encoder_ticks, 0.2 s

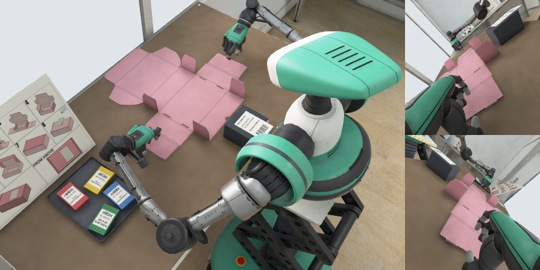R joints 52 46 -23 59 103 -103 -91, 515 -336 29, -2 28 -96, -5 96 28, 29, tips 15 17 107, 16 78 107, 6 44 74, -10 40 66, -21 39 59. L joints 40 50 -28 90 106 -80 -71, 489 204 17, 2 -28 -96, -4 96 -28, 30, tips 16 -16 107, 16 -78 108, 6 -44 75, -10 -40 66, -21 -39 60. Torso joints 230. Base. Camera -107 746 1164, 34 -49 -80, -80 -60 3
2640,2572,1791,2724,3216,874,1018,29,15,17,107,16,78,107,6,44,74,-10,40,66,-21,39,59,2501,2613,1728,3068,3251,1143,1244,30,16,-16,107,16,-78,108,6,-44,75,-10,-40,66,-21,-39,60,230,0,0,2048

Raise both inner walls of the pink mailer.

2628,2562,1788,2719,3209,889,1005,29,16,17,106,16,78,108,6,44,74,-10,40,66,-22,39,59,2492,2609,1725,3074,3244,1155,1246,30,15,-16,107,16,-78,107,6,-43,74,-10,-41,66,-21,-40,60,230,0,0,2048
